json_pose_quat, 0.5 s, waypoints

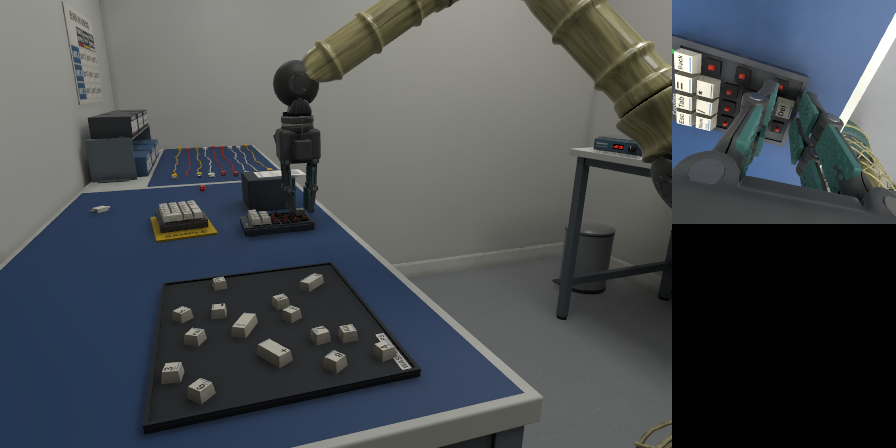R 752 -384 907, 1 0 -100, -95 -32 -1, 24. Camera 652 521 1129, 3 -96 -28, -100 -3 -1
{"arm": {"position": [0.752, -0.384, 0.907], "rotation": [0.002, -0.811, 0.585, -0.002], "gripper": 0.024}}

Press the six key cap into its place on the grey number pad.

{"arm": {"position": [0.755, -0.327, 0.933], "rotation": [0.003, -0.833, 0.553, -0.001]}}
